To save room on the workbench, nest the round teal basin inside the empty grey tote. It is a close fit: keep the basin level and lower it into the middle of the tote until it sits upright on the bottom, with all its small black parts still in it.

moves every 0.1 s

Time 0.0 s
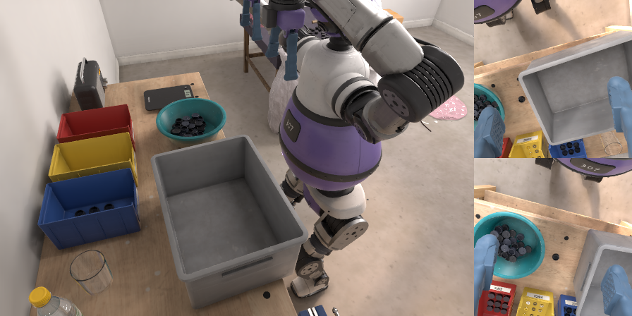C543 R510592483500600500528500404100e493574552 L525585416500600500528500404100e575567365

hold
R497502502 L498502502
R493505505e500501509 L494506506500500501500
R485511510499500501500e502501520 L486513512500499502500
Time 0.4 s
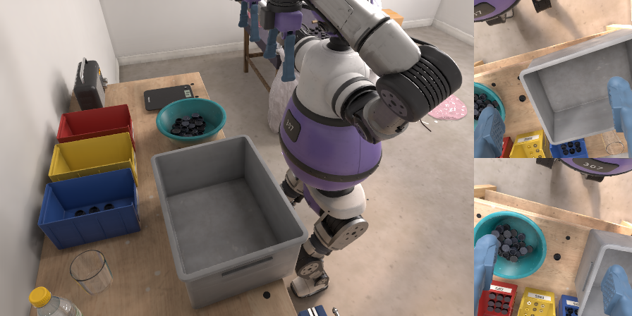C543 R508593485500600500528500404100e493574554 L523587417499600500528500404100e574567366

R477517516498499502493e504503530 L478520519500499502493
R469522521497499503500e507504538 L472525525501499503500
R464525524497499503492e510504541 L468529528501499504492
R463526525497499503500e508509538 L467530529501499504500
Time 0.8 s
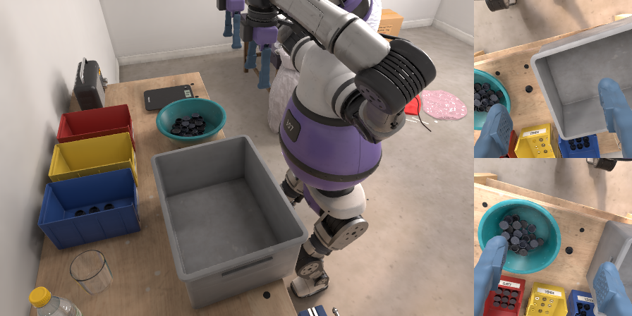C543 R494603494496600495529497404085e496576569 L511599428495600500530502405085e566567370

R463526525497499503493e501519533 L467531530501499504493
R463527525498500503500e497525529 L467531530501499505500
R463529525498500503492e497526527 L467532529501499505492
R465529524497499503500e499526526 L468532528501499504500
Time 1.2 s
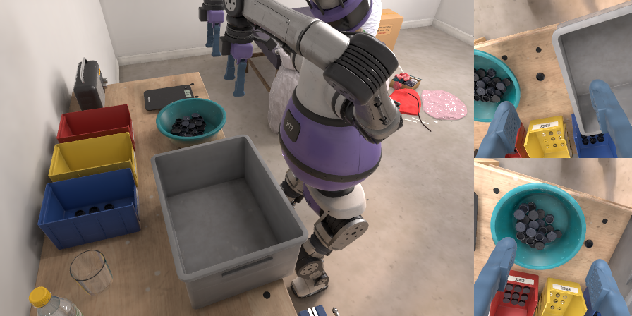C543 R478616505492599491530494405070e495585583 L496612441489599501531504405070e555567378

R465529524497499503493e501525525 L468533528501499504493
R466531524498499503500 L469534528501498505500
R466532523498499504492 L470535527501498505492
R468534522498500504500 L471537525501499505500
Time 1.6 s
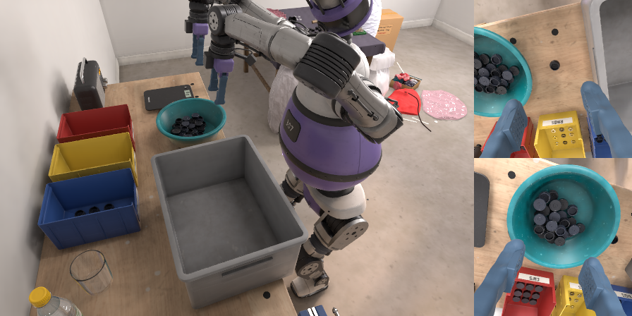C543 R463630515488598487532492406055e496597593 L483628452483599501533507406055e542570387

R469536521497500503493 L471539524502499505493e477511521
R471538520497499503500 L473541523501499505500
R472539518498499503500 L475542522501499505500
R475542516498499503500 L478544520501499505500
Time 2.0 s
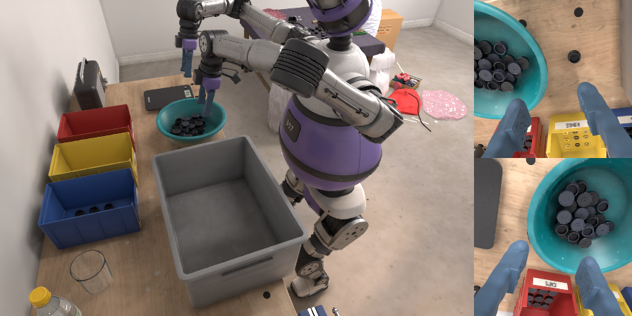C543 R450647523485597483534489406048e497607600 L472646462477597502534510406048e532576396

R479544514497499504500e507517512 L480546516501498505500
R484544511 L485546512
R490542508 L490544509501500502500e486517512
R494534504 L493536505
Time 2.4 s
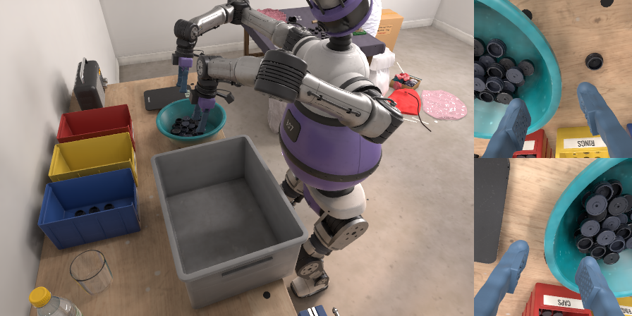C543 R443666527482597481535488407048e499614604 L466666467474596502534512407048e524585403

R497522502 L497523502
R499510500 L500511500
R501503500 L500504500
hold
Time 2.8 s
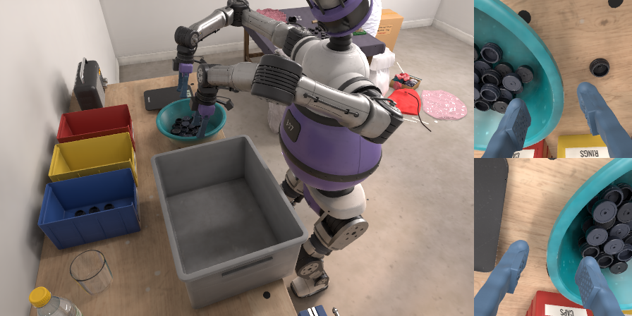C543 R443670528482596481535488407048e499617604 L465670468473596503534512407048e522587405

R500500500
hold
R500502499 L500502500
R500506498 L500506500
R501513497 L499513502
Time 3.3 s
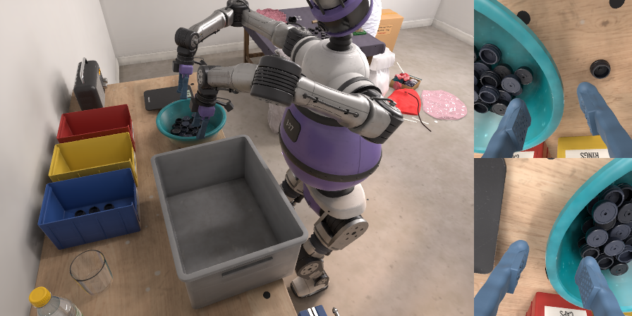C543 R443672527482596481535488407048e499617604 L465672468473596503534512407048e522588405

R501520496 L499520504
R501524495 L498524504500499500500
R502525495 L498525504
R502521495 L499520503
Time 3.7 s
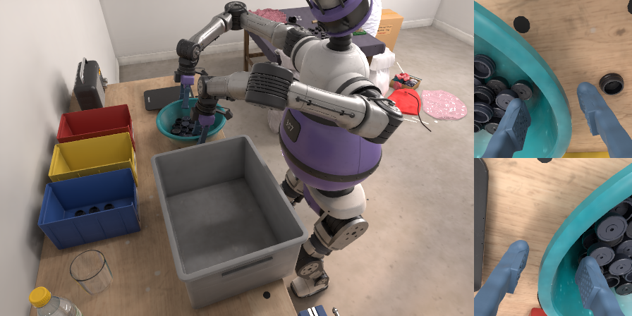C543 R444682525482597481535488407048e497620603 L465682470473596503535512407048e519593408

R501514497 L500514502
R501507498 L500507501
hold
hold
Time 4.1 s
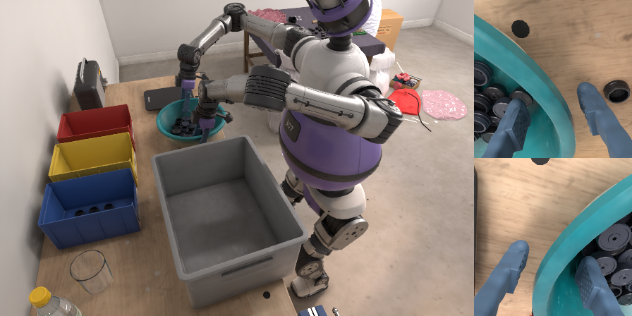C543 R444685524482596481535488407048e497621602 L464685470473596502535512407048e518595409

R500500500499500500460 L500500500500500500460
R500500500499500500460 L500500500500500500460
R500500500500500500460 L500500500500500500460
L500500500500500500460
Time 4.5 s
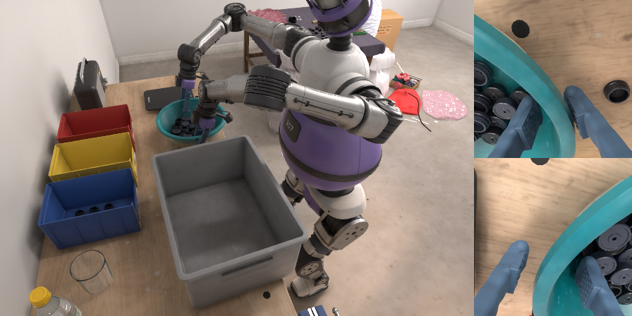C543 R444685524482596480535488407048e497621602 L464685470473596502535512407015e518595409

L500500500500500500476
hold
hold
hold
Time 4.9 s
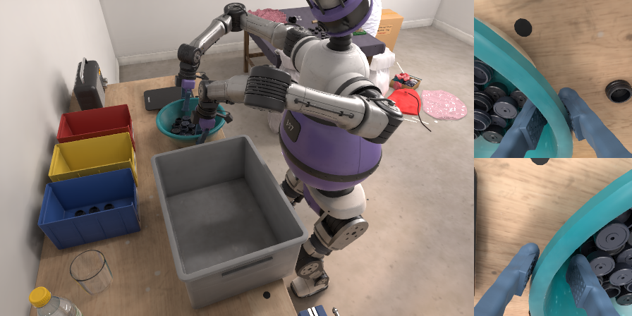C543 R444685525482596481535488407017e497621602 L464685470472596504535514407013e518595408

R500500500500500500471
hold
hold
R499495500 L500497501
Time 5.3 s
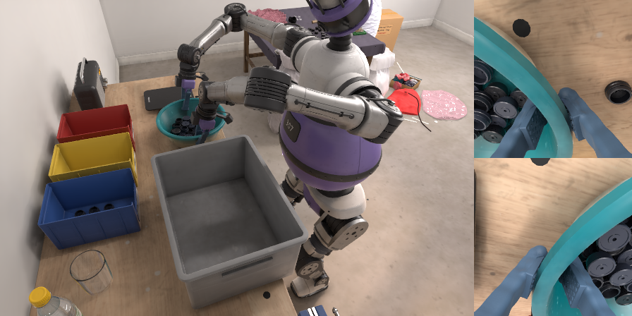C543 R444685524483596479536486408013e497621603 L464685470472596505535515407013e518595407

R499491500 L500492501
R499483500e499491498 L501485500
R500475500e499487497 L501477500
R500475499 L501477500e505487505
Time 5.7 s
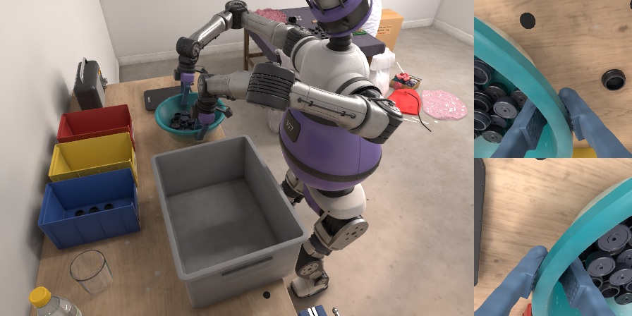C543 R444678524483596478536486408013e498619603 L464677470472596505535515407013e519592406

R500482500 L501483500e504489506
R499489500 L500490501
hold
hold
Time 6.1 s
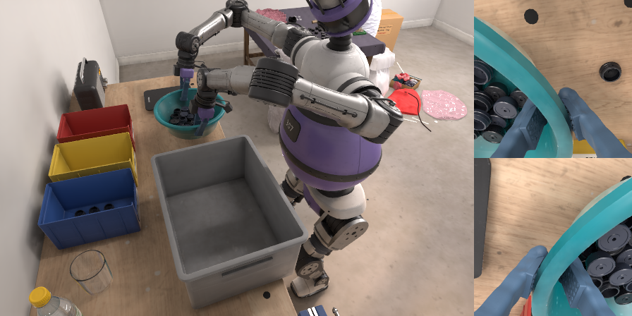C543 R444674525483596478536486408013e498617603 L464674470472596505535515407013e521590406

R499498499 L501499500
R500494499 L501496500
R500488500 L501490500
R500478499 L501480499
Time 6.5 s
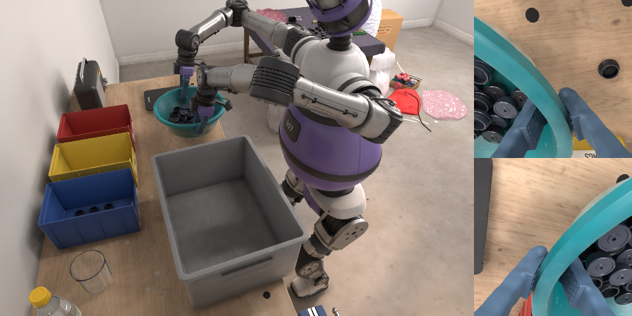C543 R444671524483596478536486408013e498616603 L464671470472596505535515407013e521589405

R500469497 L501470497
R501459492 L503460493
R503453487 L504454488
R505452480 L506454481e517479488
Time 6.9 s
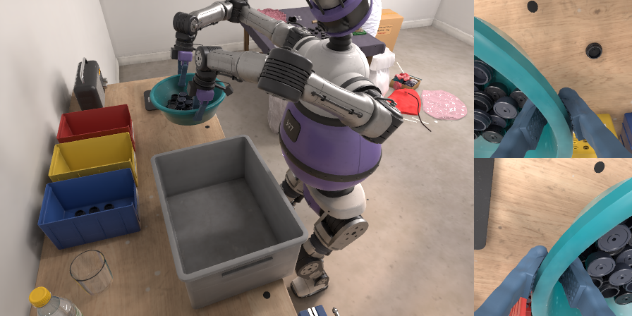C543 R445653520483596478536485408013e497612601 L465653466472596505535515407013e526583401

R507455474 L508457474e520480484
R509461466 L511462467e521483478
R511468460 L512469461e522488473
R513476455 L513477456e524492470
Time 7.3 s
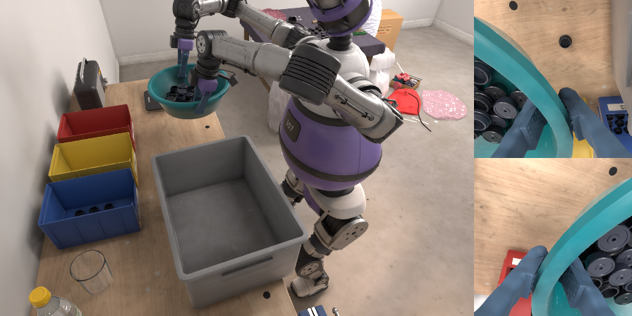C543 R450638505483596478536486408013e492603591 L470638451472596505535515407013e536576389

R514483452 L514484452e525496468
R514489450 L515491450e526499467
R514494449 L516496450e526502468
R514499449 L516499450e527505469
